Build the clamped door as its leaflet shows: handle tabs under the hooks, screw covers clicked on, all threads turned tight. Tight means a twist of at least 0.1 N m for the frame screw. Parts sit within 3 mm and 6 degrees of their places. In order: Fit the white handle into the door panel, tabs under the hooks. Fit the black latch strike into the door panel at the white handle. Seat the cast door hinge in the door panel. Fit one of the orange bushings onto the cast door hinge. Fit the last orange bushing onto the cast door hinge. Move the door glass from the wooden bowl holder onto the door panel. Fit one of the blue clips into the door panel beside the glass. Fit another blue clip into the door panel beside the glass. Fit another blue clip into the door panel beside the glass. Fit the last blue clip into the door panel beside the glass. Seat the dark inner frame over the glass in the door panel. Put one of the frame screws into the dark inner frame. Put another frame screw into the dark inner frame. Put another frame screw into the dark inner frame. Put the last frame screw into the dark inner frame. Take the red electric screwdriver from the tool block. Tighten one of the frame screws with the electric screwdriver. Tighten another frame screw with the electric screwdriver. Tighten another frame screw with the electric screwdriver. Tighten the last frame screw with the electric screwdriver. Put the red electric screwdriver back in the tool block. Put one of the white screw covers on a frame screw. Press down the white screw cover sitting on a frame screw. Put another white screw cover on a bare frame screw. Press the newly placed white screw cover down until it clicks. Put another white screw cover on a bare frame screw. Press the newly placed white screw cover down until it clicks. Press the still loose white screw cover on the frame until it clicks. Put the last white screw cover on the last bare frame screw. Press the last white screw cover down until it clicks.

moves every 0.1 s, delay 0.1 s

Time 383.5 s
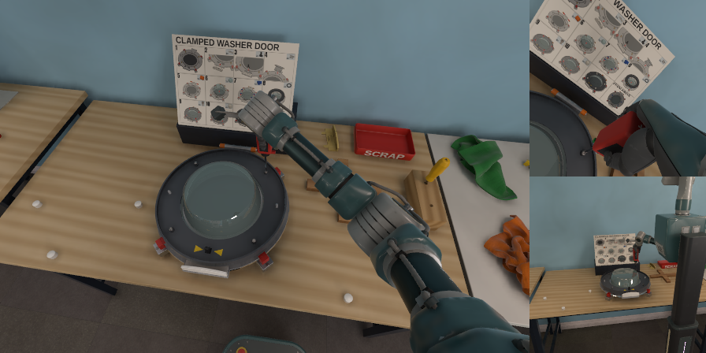C555 R495640379502600502514497599036t515520624i520571625m504571625r488565621l473588610e549605293

hold
R500505499
R500505499500501500500
hold
R500505498
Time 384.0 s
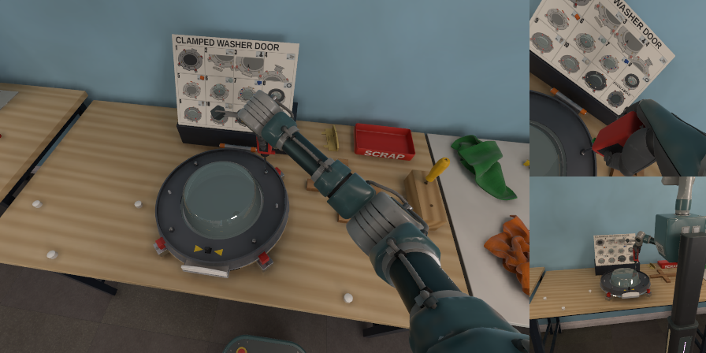C555 R495640379502600502515498599036t515520624i520571625m504571625r488565621l473588610e549604293

hold
R500506497500501499500
hold
R500505498
hold
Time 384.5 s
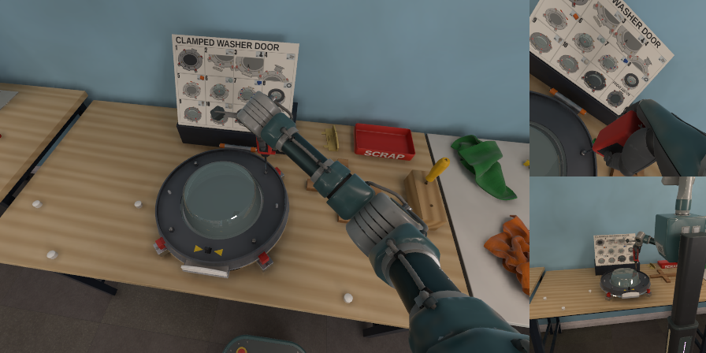C555 R495641379502600502516497599036t515520624i520571626m504571625r488565621l473588610e549605293

R501505499500501500500
hold
R500506498
hold
R500505498499501499500
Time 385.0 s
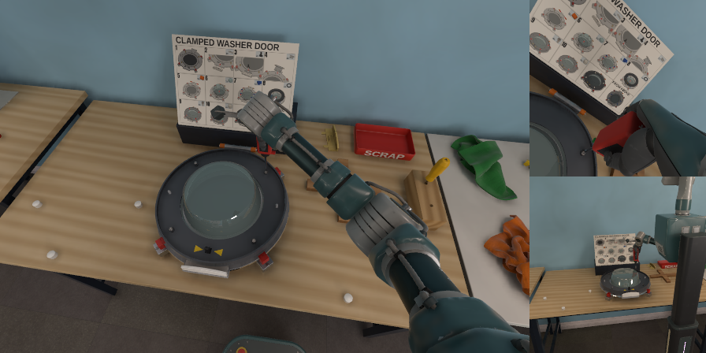C555 R495641379502600502517497599036t516520624i520571625m504571625r488565621l473588610e548605293

R500503498
R500504498
R500504498500501500500
R501505497t510529492m500486495
R499498499500500500500t514529492m500484495
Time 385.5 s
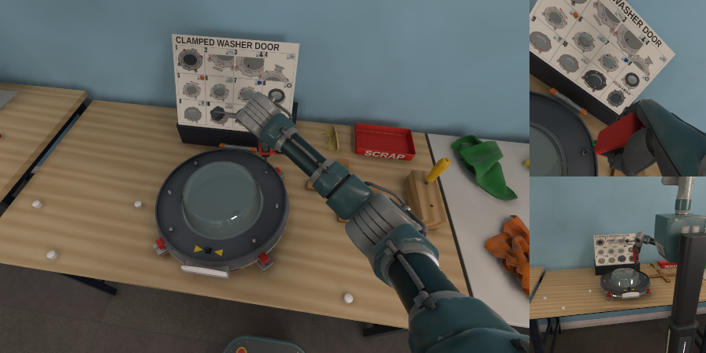C555 R495641378502600502517498599036t508521624i521570625m505574626r488565621l473588610e548605293

hold
Rt520529492m499482494
Rt523530492
hold
R499499498t524530491m498482494
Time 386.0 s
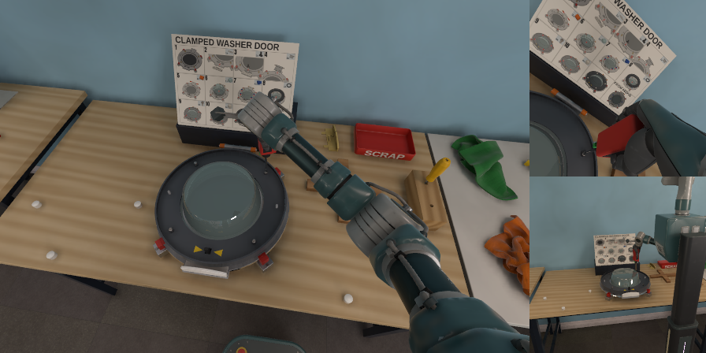C555 R495641378502600502515498599035t504521623i522569625m506575626r488565621l473588610e549605292

R499500499500499500500t506532490m499490496
R499499500500495500500t495531491i500481494m500494497
R500499499500488500500t491530491m500495498
R500499499500482500500
R500496499500479500500t494529491m501492497
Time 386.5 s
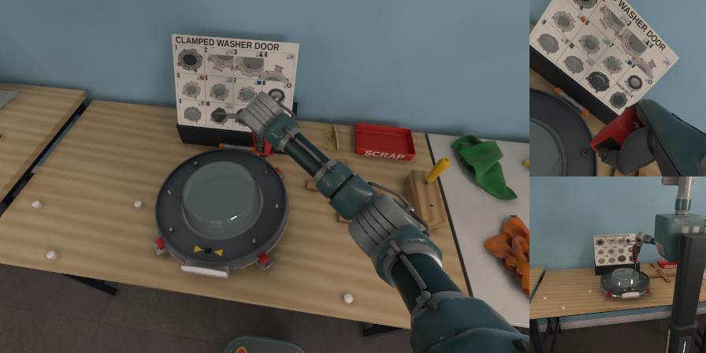C555 R495641378502600502507498600034t524521624i520572626m503569624r488565621l473588610e550605292

R500493499500479500500
R502489494501484500500
R506488486501490500500
R513489472
R519491460500501500500e532508481
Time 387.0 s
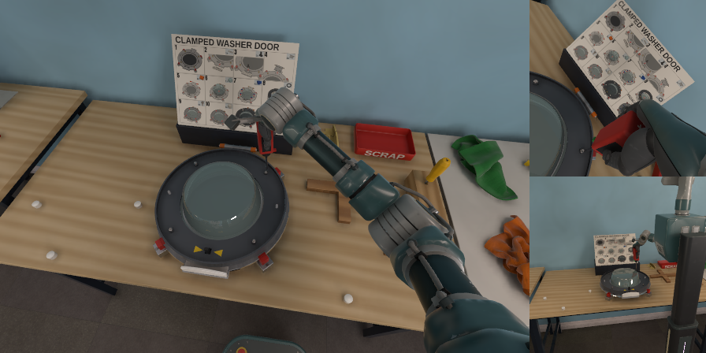C555 R497638376502600503477497597035t518521624i520572625m504571625r488565621l473588610e559604290

R521494448499503500500e535511474
R519497441499504500500t499529491m500489496e533513469
R508500437499504500500e525514469
R496500436499504500500
R481500438499504499500
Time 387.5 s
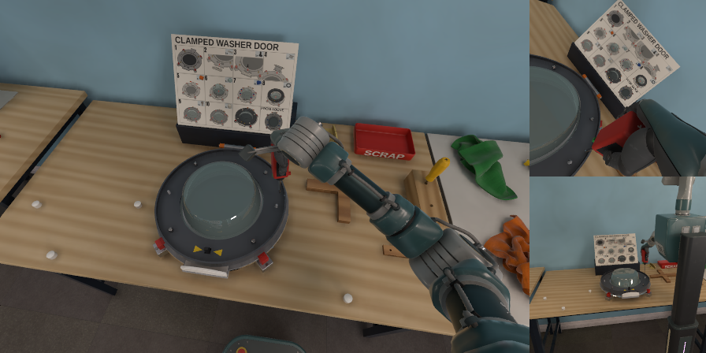C555 R506635350501600503481497598036t517520624i520571625m503571625r488565621l473588610e575610277

R469500442500504499500
R463499450500504500500
R463499458499503500500
R471499470499502499500
R480499480e484505502
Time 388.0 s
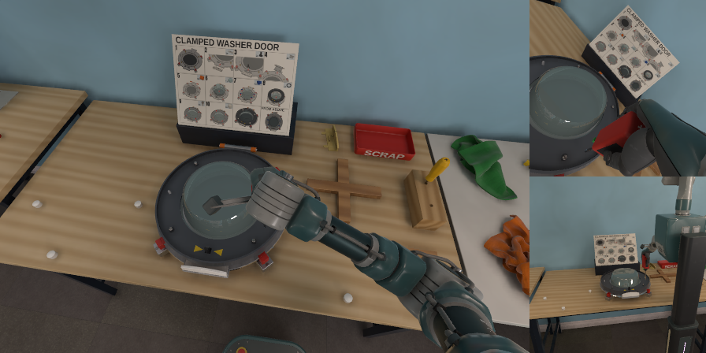C555 R493635322501600503487497599036t516520624i520571625m503571625r488565621l473588610e568619270

R489499490500501500500t499529491m501489496e492501502
R495499496e497500501
Re499500501
hold
hold
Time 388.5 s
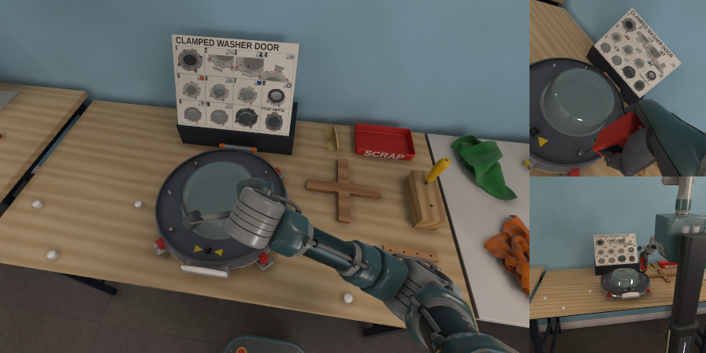C555 R488636317502600503488498599036t514520624i521571625m504571625r488565621l473588610e564621270

hold
hold
R498500499
hold
Rt502530492i500482495
hold
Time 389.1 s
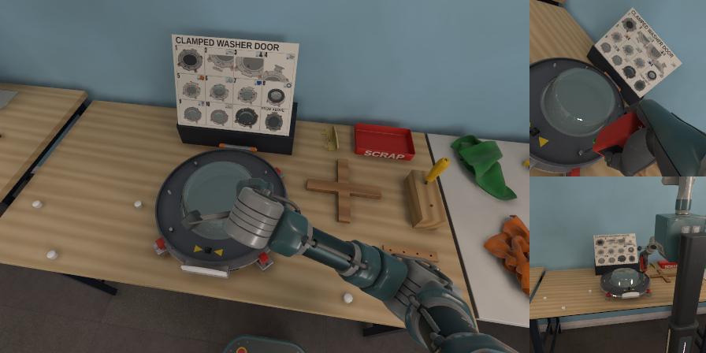C555 R487636317502600502488498599036t514520624i521571625m504572625r488565621l473588610e564621270

hold
R498502498
R497505498
R497507498
R497507499
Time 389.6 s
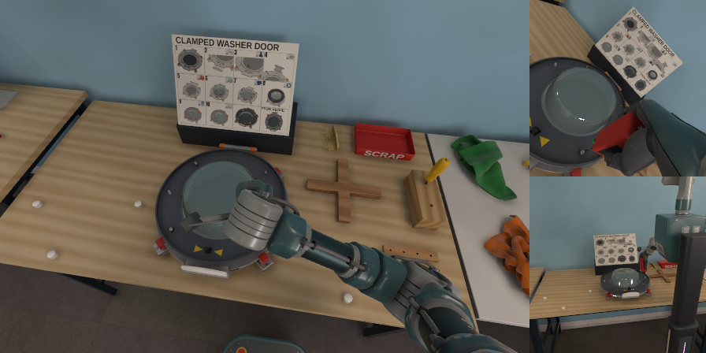C555 R487637317502600502488498599036t514520625i521571625m504572625r488565621l473588610e564621270

R498504499t503530491
R498501499
hold
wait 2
R500502500
R500503500
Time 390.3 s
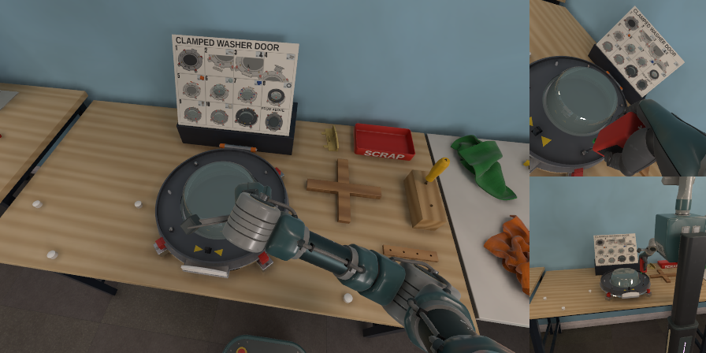C555 R486639317502600502488498599036t515520625i521571625m504571625r488565621l473588610e563622269

R500504499
R499504499500501500500
hold
hold
R500504499t504530492
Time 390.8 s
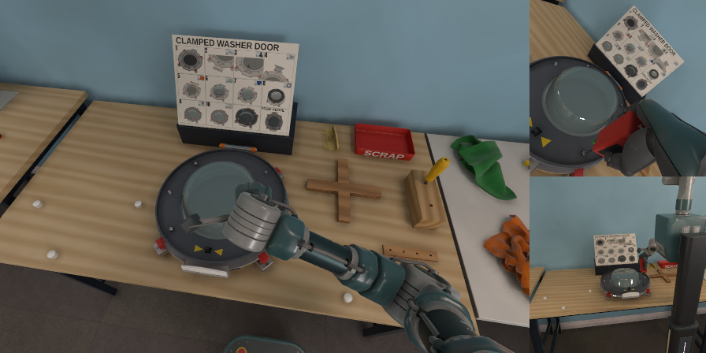C555 R486639317501600502489498599036t514520624i521571625m504572625r488565621l473588610e563622269

R500504499500501499500
hold
hold
R499504499
R500504499500501500500
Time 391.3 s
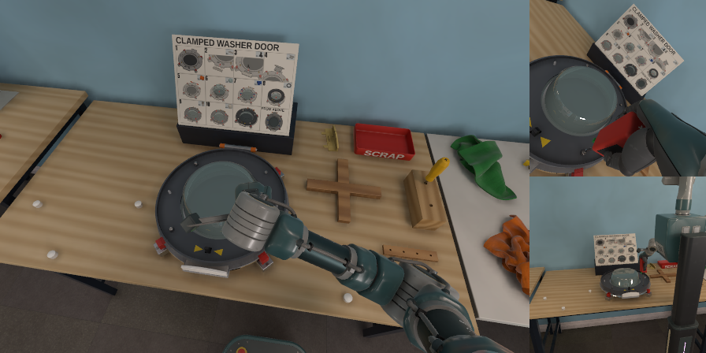C555 R486639317502600502490498599036t515520625i521571625m504571625r488565621l473588610e563622269

hold
R500504499
hold
R499504499
hold
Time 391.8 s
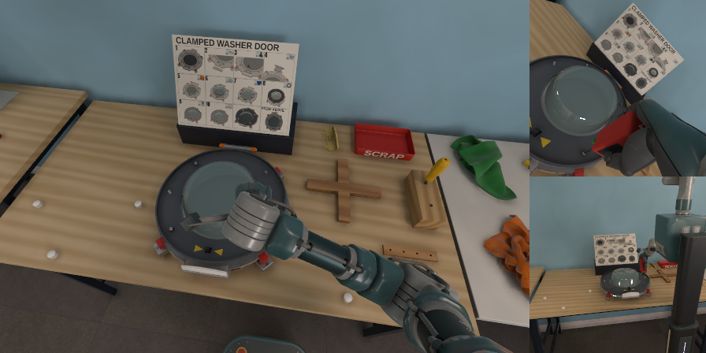C555 R486639318501600502491498600036t516520624i521571625m504571625r488565621l473588610e563622269

R500505499500501499500
hold
hold
R499504498
R499504498500501500500
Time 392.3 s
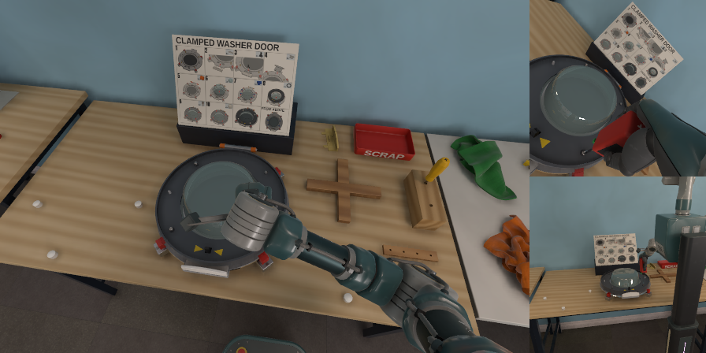C555 R487640318502600502491498600036t516520625i521571625m504571625r488565621l473588610e563622269

hold
R500505499
hold
hold
R500504498500501499500
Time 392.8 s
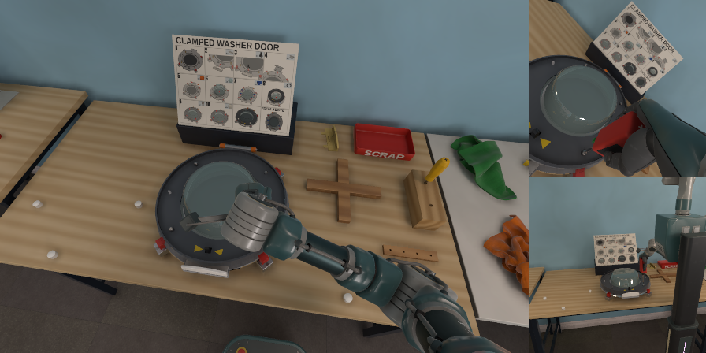C555 R486640318501600502492498600036t516520625i521571625m504571625r488565621l473588610e562623269

R500504498
hold
R500505499500501500500
hold
hold
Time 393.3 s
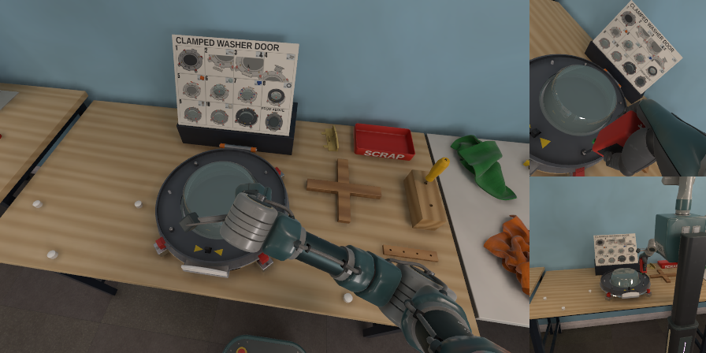C555 R486640318501600502493498600036t516520624i521571625m504571625r488565621l473588610e562623269

hold
hold
R500504498500501499500
R500504498
R499505499
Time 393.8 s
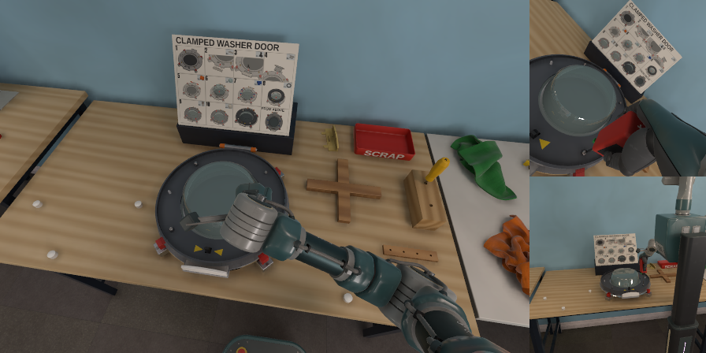C555 R487640318502600502494498600036t516520625i521571625m504571625r488565621l473588610e562623269

hold
R500504499500501500500
R500505499t503530491i499481494m501490497
hold
hold
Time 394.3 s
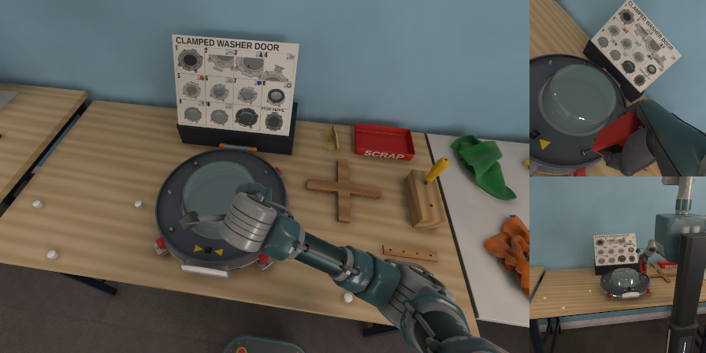C555 R486640318501600502495498600036t516520624i521571625m504571625r488565621l473588610e562623269

hold
R500504498500501499500
hold
R499503499
R499504499
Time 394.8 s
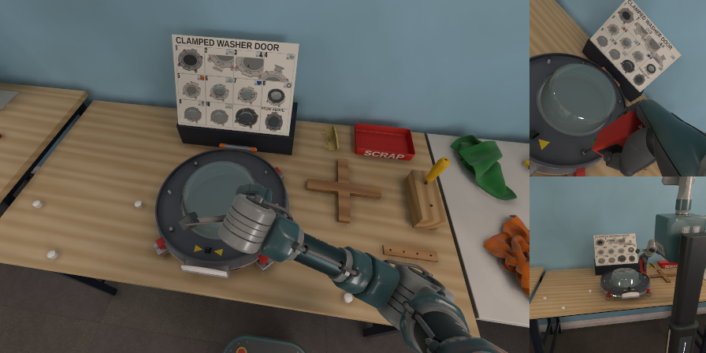C555 R487641317502600502496498600036t516520624i521571625m505571625r488565621l473588610e561623268

hold
R500504499500501500500
hold
hold
hold
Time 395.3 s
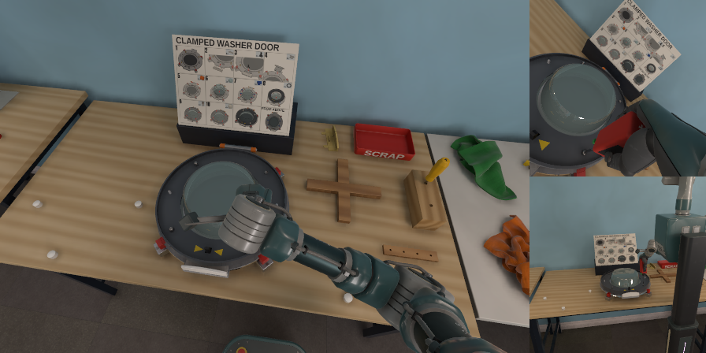C555 R487641318502600502496498600036t514520624i521570625m505572625r488565621l473588610e561623268

hold
R499505498500501499500t507530491i499482495m499488497
Rt510530492
R499499499500500500500t514529492m499485496
Rt517529492
